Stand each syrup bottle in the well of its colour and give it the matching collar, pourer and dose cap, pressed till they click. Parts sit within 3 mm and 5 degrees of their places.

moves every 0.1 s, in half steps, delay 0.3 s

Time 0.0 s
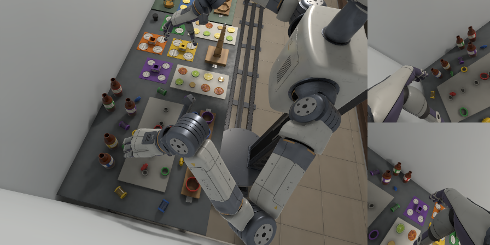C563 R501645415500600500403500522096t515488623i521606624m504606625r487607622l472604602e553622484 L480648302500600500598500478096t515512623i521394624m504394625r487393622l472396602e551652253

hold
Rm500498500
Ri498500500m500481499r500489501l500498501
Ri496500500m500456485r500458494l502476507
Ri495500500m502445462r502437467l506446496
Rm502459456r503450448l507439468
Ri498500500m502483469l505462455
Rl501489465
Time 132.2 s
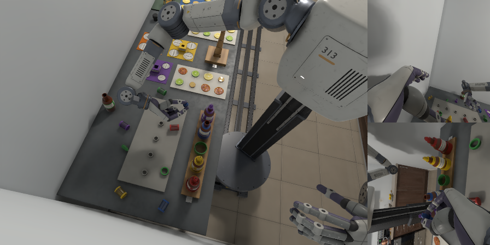C563 R508674355593492536534557425003t516533624i516557626m506545562r490543556l478541551e495625415 L572614265442552563581541541096t515511623i521396625m504396625r487395622l472397603e663666270

R561510466449512486500t503514495i501485494e520536499
R559512468460510490500t503517494i501483493e517530496
R549518474476508494500t503520493i502481492
R533524483489504496500t502518494i503484494
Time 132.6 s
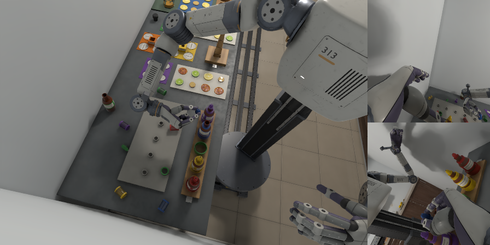C563 R520674349594495533533516407003t516533624i518557626m506545562r490543556l478541551e499633416 L572614265442552563581541541096t515511623i521396625m504396625r487395622l472397603e663666270

R515522493t501511497i501490497
R503512497
hold
Rt501510497i502489496
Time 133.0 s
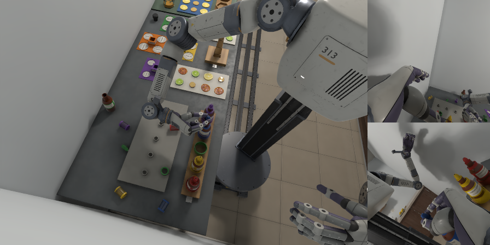C563 R529678344595496530530500405003t516533624i516557626m506545562r490543556l478541551e502639415 L572614265442552563581541541096t515511623i521396625m504396625r487395622l472397603e663666270

R500500500
R500502500
R500506500
R498510501497500500500
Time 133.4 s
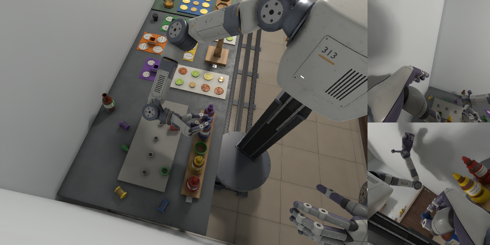C563 R529679344595495530530500405004t516533624i516557626m506545562r490543556l478541551e503640414 L572614265442552563581541541096t515511623i521396625m504396625r487395622l472397603e663666270

R498516501
R500518500
hold
hold
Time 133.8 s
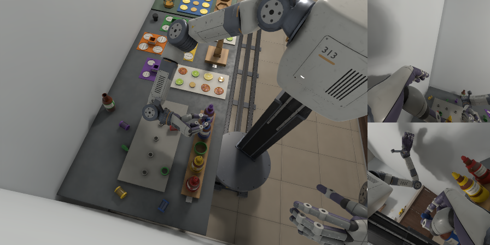C563 R529680344595496530530499404004t516533624i516557626m506545562r490543556l478541551e503640414 L572614265442552563581541541096t515511623i521396625m504396625r487395622l472397603e663666270

R500500500
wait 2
R500508500t501516495i503484494m500500501
R500516500t501520493i503481492
R500524500t501521493i503479492
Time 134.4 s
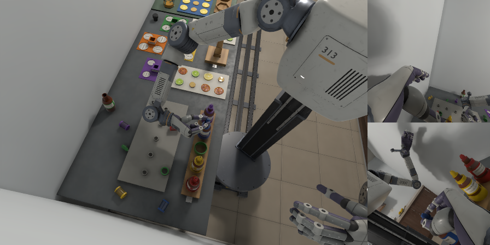C563 R529682344595496530530499405004t516533624i516557626m506545562r490543556l478541551e504642413 L572614265442552563581541541096t515511623i521396625m504396625r487395622l472397603e663666270

R500526500
R500528500t500525490i504476489
R500526500t497529488i500471485
R500522500t497532485i501467481
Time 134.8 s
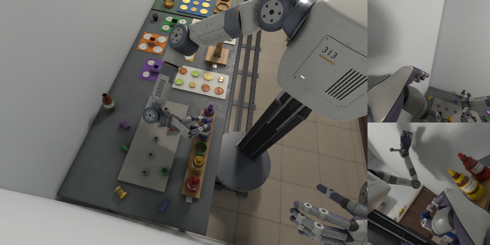C563 R529685344595496530530498405003t519533624i520556626m506545563r490543556l478541551e504643412 L572614265442552563581541541096t515511623i521396625m504396625r487395622l472397603e663666270

Rt498535482i505464478
Rt499539479i506461475
Rt500540478i507460473
hold
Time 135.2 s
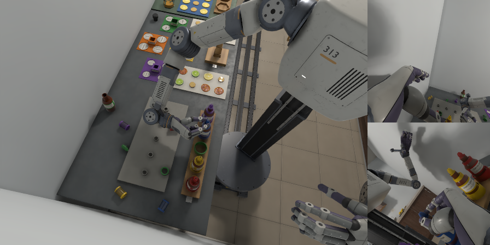C563 R529686344595495530530497405002t522534624i518556626m506545563r490543556l478541551e505645410 L573614265442552563581542541096t515511623i521396625m504396625r487395622l472397603e663666271

hold
R500508503t499522492i502477490
R500494503t500499500i500499500
R497492503t500498500i500502500
R497492500t502496500i501504500
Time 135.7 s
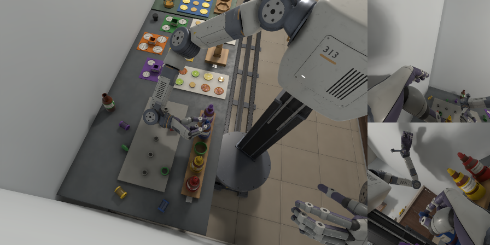C563 R529686344595495530530496405002t522534624i518556626m506545563r490543556l478541551e505645410 L573614265442552563581542541096t515511623i521396625m504396625r487395622l472397603e663666271

R489478499t500492500i500510499m500499503r500499502l500499501
R477464498500502506500t498499500i499503499m500499505r500500503
R462466501499504514500t496490500i498512499m500500506r500498505l501498505
R453480506497506521500t496492500i498510500m500500506r500499504l501499504e479462515
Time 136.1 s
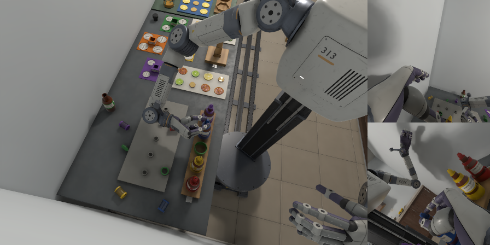C563 R529685344595496530530499405007t522531624i518560626m506545563r490543556l478541551e504644412 L572614265442552563581541541096t515511623i521396625m504396625r487395622l472397603e662666270

R438500514495508534500t496493500m500499505r500500504
R428516517492512546500i499503500m500499504r500499505l500500502
R425530520491514557500
R429540519490516559500l500500502
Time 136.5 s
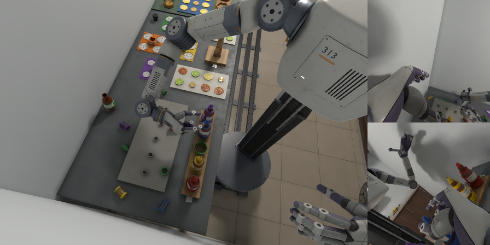C563 R521679344596507527527500404022t517521624i516572626m506544571r490541561l478539555e501638414 L572614265442552563581541541096t515511623i521396625m504396625r487395622l472397603e663666270

R433550520491516560500m500500501
R439556518491514557500l501500502
R451558516492512552500
R461554510492510543500
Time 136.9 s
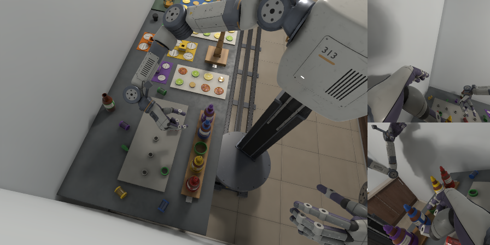C563 R505687347588545515516502401024t515520624i515574625m506543574r490540566l478539557e499630420 L572614265442552563581541541096t515511623i521396625m504396625r487395622l472397603e662666270

R478548508497508527500l500500501
R490542503498504513500
R498526501
hold
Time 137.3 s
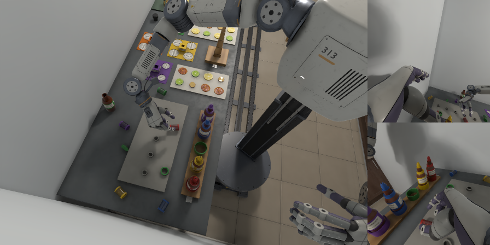C563 R495700350569572506508500400024t515520624i515574625m506543574r490540566l479539559e500626425 L572614265442552563581541541096t515511623i521396625m504396625r487395622l472397603e662666270

hold
hold
R506516500
R510534502501500502500t500505500i500495500e501512492
R511540501
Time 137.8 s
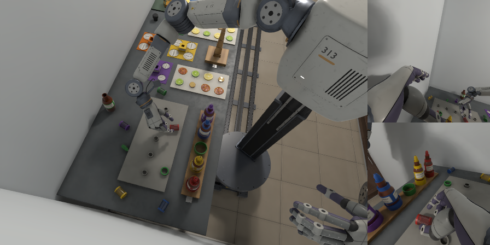C563 R494704350567574505507500400024t515520624i515574625m506543574r490540566l478539559e501628425 L572614265442552563581541541096t515511623i521396625m504396625r487395622l472397603e662666270

R507530499t500505500i500495500
R506518500t499504500i499495500
Rt499504500i499495500
Rt500504500i500494500
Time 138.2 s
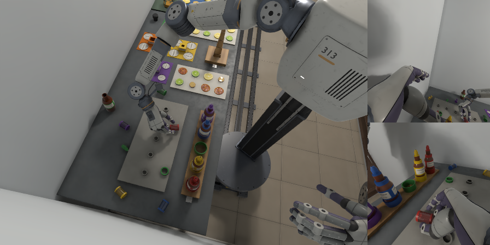C563 R496710350567575505507500400018t516524624i516570626m506543574r490540566l478539559e501630424 L572614265442552563581541541096t515511623i521396625m504396625r487395622l472397603e662666270

Rt500501500i500498500
Rt501506498i501493498m500500499r500500499l501500499
Rt501512497i502488496m500500497r500500497l501500497
Rt501515496i502486496
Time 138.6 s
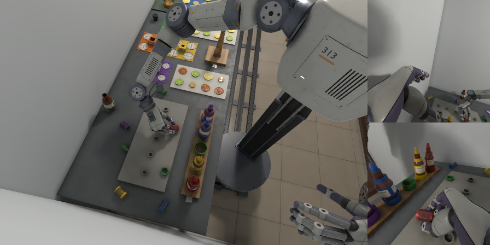C563 R496711351566575505507500400013t515527625i515566626m506543574r490540566l478539559e501631424 L572614265442552563581541541096t515511623i521396625m504396625r487395622l472397603e662666270

R502482499498498501500i502487496m500500497r500500497l501500497
R502448496495496504500t502515496i502487496m500500497r500500497l501500498
R503420492486488512500m500500497l500500498
R510410484477478522500i502486496m500500497r500500497l500500498
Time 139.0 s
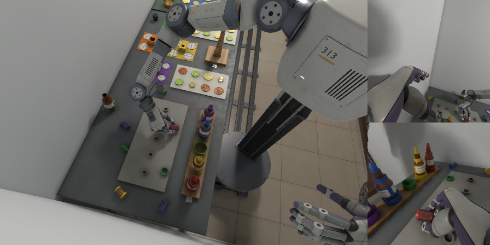C563 R496711351566575505507500400012t515527624i515564625m506543572r490540563l479539557e501631424 L572614265442552563581541541096t515511623i521396625m504396625r487395622l472397603e662666270

R515416471468470530500
R520426456462464535500t501515496m500500497r500501497l500501498
R523440446460462537500
R526446438459462538500m500500497r500501498l500501498e493490495
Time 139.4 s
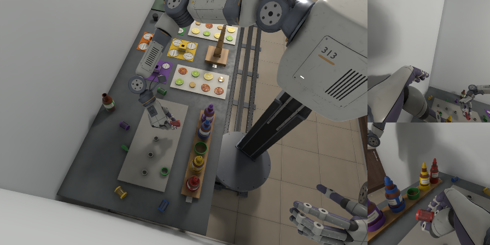C563 R497696348557582503519490402011t515528624i515564625m506543568r490540560l479539554e500623429 L572614265442552563581541541096t515511623i521396625m504396625r487395622l472397603e662666270

R528450437459462538500
R528454437459462538500
R529458436459462538500m500501499r500501499l500501499
R526460433459464538500
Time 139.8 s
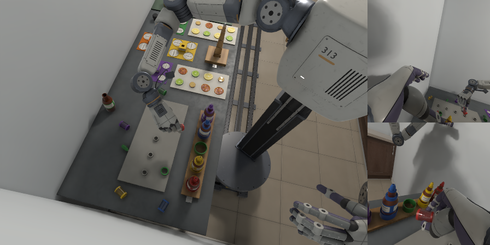C563 R501684336535593490548473417011t515528624i515565625m507543565r490541557l478541552e499619430 L572614265442552563581541541096t515511623i521396625m504396625r487395622l472397603e662666270

R526464433459464538500
R526466433459464538500t502515496m500501499r499501499
R528468431459462538500
R528472431459462538500
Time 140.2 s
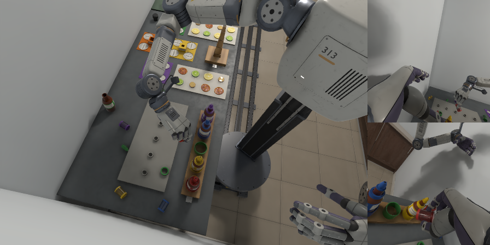C563 R506675322514594469576469442012t515528624i515565625m507544563r490542556l478542551e498621426 L572614265442552563581541541096t515511623i521396625m504396625r487395622l472397603e663666270

R527480430460462539500e495534451
R527492427460464539500e496534446
R527502427465468533500
R525512428474474525500
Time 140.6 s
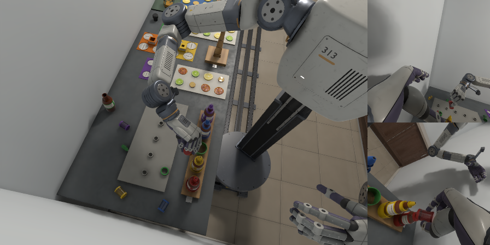C563 R511669307502583444594480473012t515528624i515565625m507545562r490543556l478542551e498628419 L572614265442552563581541541096t515511623i521396625m504396625r487395622l472397603e662666270

R520520443482484516500
R511526464491492508500
R504524486
hold
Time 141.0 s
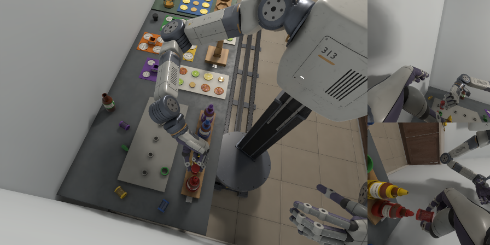C563 R517669292500569427600497497012t515528624i515565625m507545562r490543556l478542551e498636407 L572614265442552563581541541096t515511623i521396625m504396625r487395622l472397603e662666270

hold
hold
hold
R500508500498500501500
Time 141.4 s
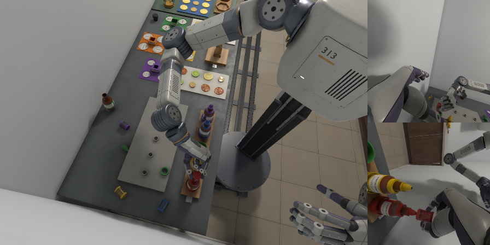C563 R518673289500567425600499499012t515528624i515565625m507545562r490543556l478542551e499640402 L572614265442552563581541541096t515511623i521396625m504396625r487395622l472397603e662666270

R501516502497500503500
R501524502
R500526500
R500528500
R500524500
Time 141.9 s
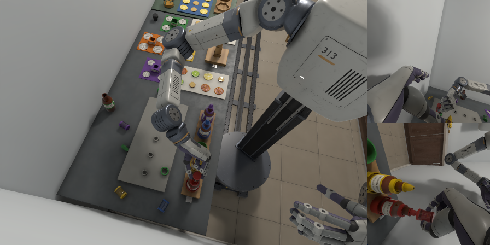C563 R518674289499566425600500499012t515528624i515565625m507545562r490543556l478542551e499640403 L572614265442552563581541541096t515511623i521396625m504396625r487395622l472397603e662666270

R500514500
hold
hold
hold
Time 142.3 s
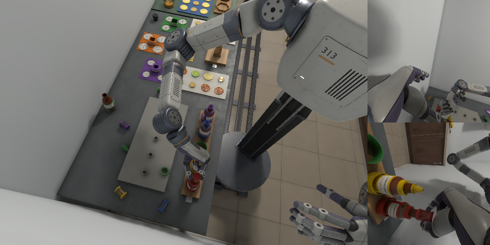C563 R518679289499566425600500499012t515528624i515565625m507545562r490543556l478542551e501642403 L572614265442552563581541541096t515511623i521396625m504396625r487395622l472397603e662666270

R500508500
R498514501t501511497i501490497
R500518500t500504499i500496499
R500514500t500499500i500501500
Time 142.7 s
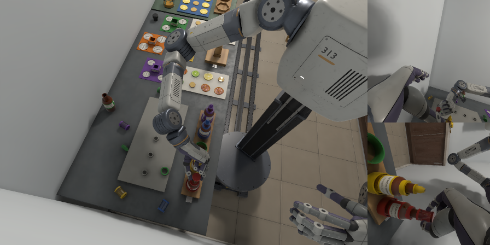C563 R518680289499566425600500499012t515528624i515565625m507545562r490543556l478542551e501643403 L572614265442552563581541541096t515511623i521396625m504396625r487395622l472397603e662666270

Rt500497500i500503500
R500498500t500495500i500505500
R500478500t500494500i500506500m500499505r500500503l500498504
R498460501t500497500m500498507r500499504l500499503
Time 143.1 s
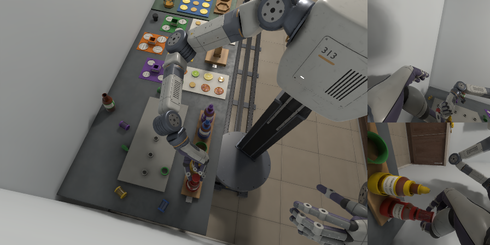C563 R518683289499566425600500499014t515527624i515566625m507545562r490543556l478542551e502644403 L572614265442552563581541541096t515511623i521396625m504396625r487395622l472397603e662666270

R493458501i500502500m500499508r500498507l501498506
R489466502m500500506r500499504l501500503
R474480504m500500504r500501504l500500503
R466492506r500500502l500500502
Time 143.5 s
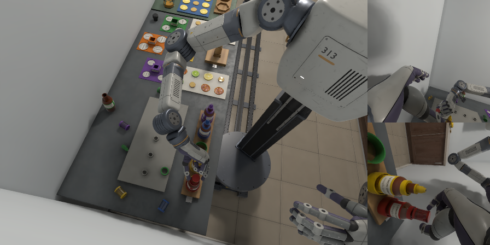C563 R518679289499566425600500499022t515521624i515572625m507544567r490542558l478540553e501642403 L572614265442552563581541541096t515511623i521396625m504396625r487395622l472397603e662666270

R468506506m500500502r500500502e494492502
R477516504l501500501
R489522502r500499501l501500501
R497524500r500499501
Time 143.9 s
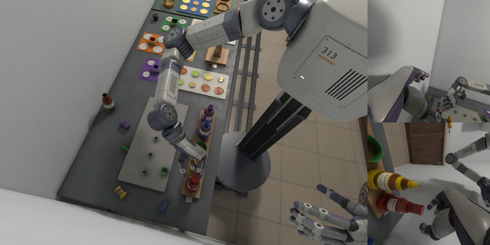C563 R513675290499566425600500499022t515521624i515572625m507543573r490542564l478540558e499640403 L572614265442552563581541541096t515511623i521396625m504396625r487395622l472397603e662666270

R501526502
R501530502r500500501
R500530500
Ri502500501
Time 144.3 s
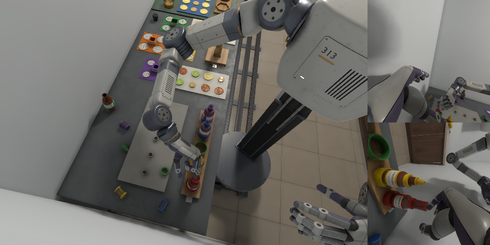C563 R510677290499565424600500499022t515521624i514573625m507543574r490540565l479539559e499640403 L572614265442552563581541541096t515511623i521396625m504396625r487395622l472397603e662666270

hold
R500530500505500503500
hold
R500516500
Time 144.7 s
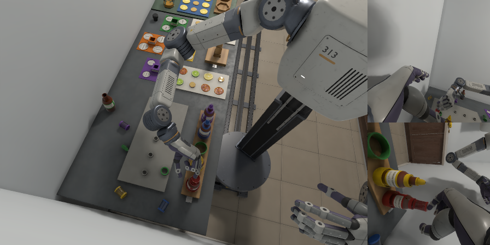C563 R510677290500564423600499499022t515521624i514572625m507543574r490540566l479539559e500641403 L573614265442552563581542541096t515511623i521396625m504396625r487395622l472397603e662666270

R497494497
R494482490508504503500i503499500
R483478480507508502500
R474496470510514499500t500498500i500501500
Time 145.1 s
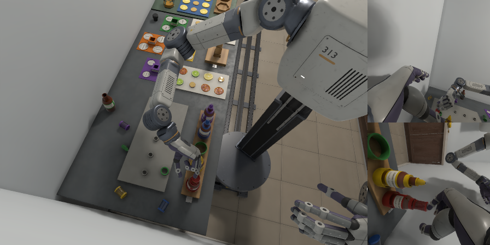C563 R510677291500564424600499499022t515521624i514572625m507543574r490540566l479539559e500641404 L573614265442552563581542541096t515511623i521396625m504396625r487395622l472397603e662666270

R462526459516524497500i498502500
R454554447522534495500
R448580439526542493500
R449594441528546492500e507514428
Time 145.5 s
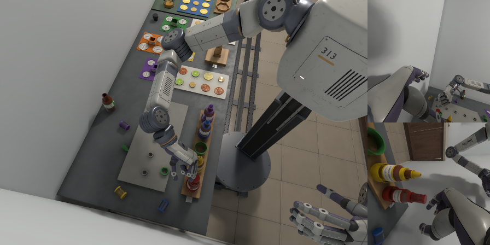C563 R506676286495569428600499491023t515521624i516572626m507544574r490540566l479539559e498640400 L572614265442552563581541541096t515511623i521396625m504396625r487395622l472397603e662666270

R454600447529546491500
R466588461522536495500
R479574473513522497500
R488550486506510500500
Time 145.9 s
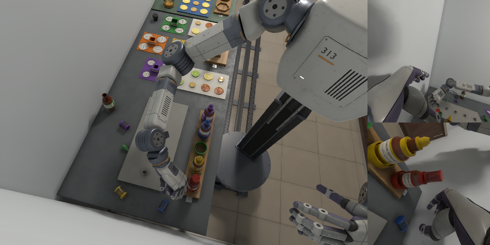C563 R495692275480582446593498463024t515520624i515573625m507544574r490540566l479539559e499643387 L572614264442552563581541541096t515511623i521396625m504396625r487395622l472397603e662666270

R495524497503504500500
hold
hold
hold
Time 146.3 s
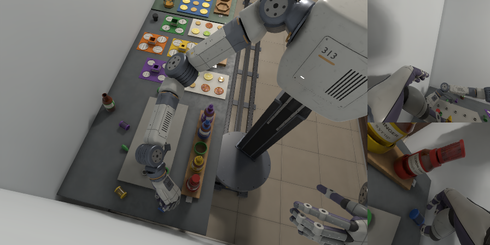C563 R491706270475587457587500450024t515520624i515573625m507544574r490540566l479539559e502646376 L572614265442552563581541541096t515511623i521396625m504396625r487395622l472397603e662666270

R499518496
R498534494t500505500i500494500
R498540494
R497530497t500505500i500494500
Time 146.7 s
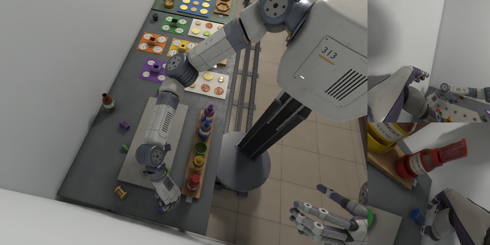C563 R491706270475587457587500450024t515520624i515573625m507544574r490540566l479539559e503646376 L572614265442552563581541541096t515511623i521396625m504396625r487395622l472397603e662666270

R499518498498500501500t500504500i500494500
Rt500504500i500494500
Rt500504500i501494500
Ri500496499
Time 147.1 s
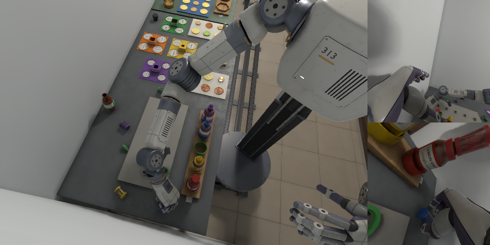C563 R490713269475587457587500450016t515525624i515567626m507544574r490540566l479539559e505648373 L572614265442552563581541541096t515511623i521396625m504396625r487395622l472397603e662666270

Rt501508498i502491497m500500498r500500498l500500499
Rt501514496i502486495m500500497r500500497l500500497
Rt501515496m500500497l501500497
R501486502t501516496i502486496m500500497r500500497
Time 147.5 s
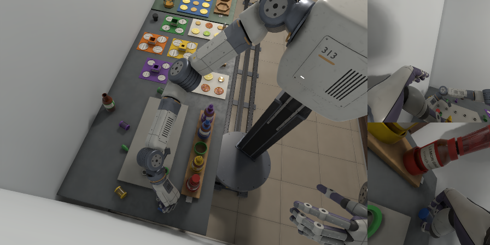C563 R490713269475586456587500450013t515526625i515564626m507544574r490540566l479539559e506649373 L572614265442552563581541541096t515511623i521396625m504396625r487395622l472397603e662666270

R502460506502502499500m500500497r500500497l501501498
R508436519506504492500m500500497l500500498
R520424538514508483500m500500497r500500497l500500498e467466544
R530420556524512469500i502485495m500500497l500500498e465460548
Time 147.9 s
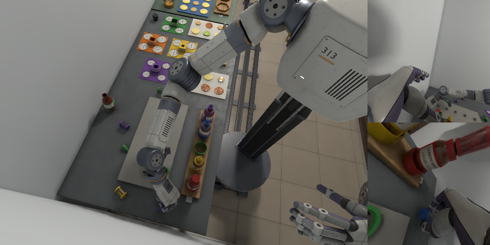C563 R491712269475586457586500450012t515527624i515563625m507544570r490540562l479540556e505648374 L572614265442552563581541541096t515511623i521396625m504396625r487395622l472397603e662666270

R534416568532518457500t502515496m500500497r500501497l500501498
R537416574538522449500
R538420578541524446500m500500497r500501498l500501498
R541428581543524445500
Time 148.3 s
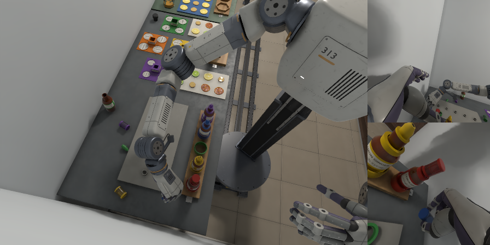C563 R495697279485594469582494444012t515527624i515563625m507544567r490540559l479540553e499642381 L572614265442552563581541541096t515511623i521396625m504396625r487395622l472397603e662666270

R543436587543524445500
R545444593543524445500t501515496m500501499r500501499l500501499e491472560
R545450596541524446500
R548458599543524445500
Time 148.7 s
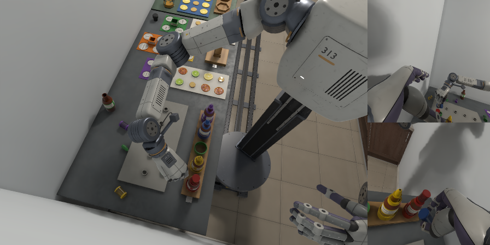C563 R504681296518598496567485427012t515527624i515563625m507544563r490541557l478541551e495636390 L572614265442552563581541541096t515511623i521396625m504396625r487395622l472397603e662666270

R549466600541524446500
R552480603541524446500
R553494608541524446500
R549506600535520454500
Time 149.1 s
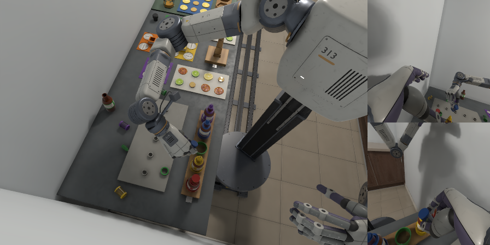C563 R515671316553583517548488413013t515527624i515563625m507545563r490542556l478542551e494630404 L572614265442552563581541541096t515511623i521396625m504396625r487395622l472397603e662666270

R540512584522512471500
R531518561511506482500e511470543
R519524534
R509524513
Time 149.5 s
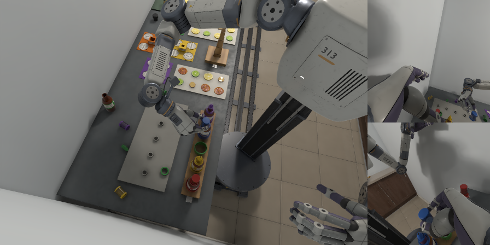C563 R526669337579555525531498405013t515527624i515563625m507545563r490542556l478542551e497625422 L572614265442552563581541541096t515511623i521396625m504396625r487395622l472397603e662666270

R504514505502500499500
hold
hold
R500506500503500503500
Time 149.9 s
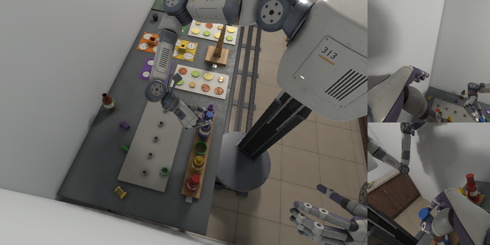C563 R530673344583550526530500405013t515527624i515563625m507545563r490542556l478542551e499621428 L572614265442552563581541541096t515511623i521396625m504396625r487395622l472397603e662666270

R500514500
R500522500503500503500
R500528500
R500528500
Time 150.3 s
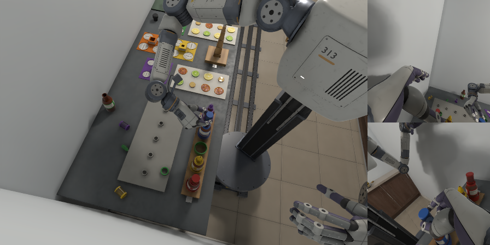C563 R530674344582550526529501404013t515527624i515563625m507545563r490542556l478542551e499621428 L572614265442552563581541541096t515511623i521396625m504396625r487395622l472397603e662666270

R500524500
R500514500
hold
hold
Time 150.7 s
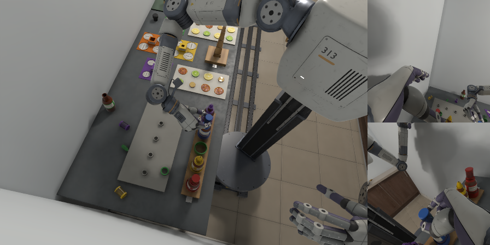C563 R530679344582551526529502404013t515527624i515563625m507545563r490542556l478542551e499624427 L572614265442552563581541541096t515511623i521396625m504396625r487395622l472397603e662666270

hold
R500508500
R500514500t501512497i502489497r500501500
R500518500t500504499i500496499
R500514500t500499500i500501500r500499500
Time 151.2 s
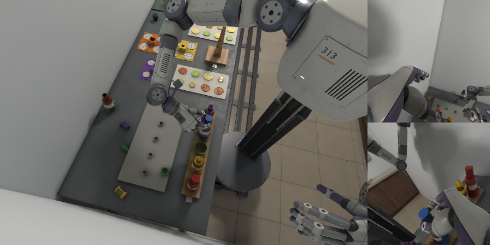C563 R530680344582551526529502404013t515527624i515563625m507545563r490542556l478542551e500625426 L572614265442552563581541541096t515511623i521396625m504396625r487395622l472397603e662666270

Rt500497500i500503500r500499500
R500498500t500495500i500505500
R500478500498500504500t500494500i500508500m500499505r500499504l500498503
R500458500497500508500t500497500i500506500m500499506l501497504
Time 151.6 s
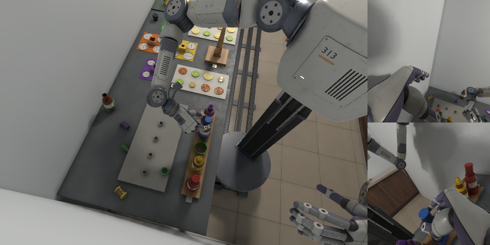C563 R530683344582551526529502404015t515525625i515565626m507545563r490542556l478542551e500626426 L572614265442552563581541541096t515511623i521396625m504396625r487395622l472397603e662666270

R500454503496500511500i500503500m499500506r500499507l500499504
R498462510496500511500t500501500m499500506l500499503
R493478522496500511500m500500505r500500504l500500502
R489490530496498511500m500499504
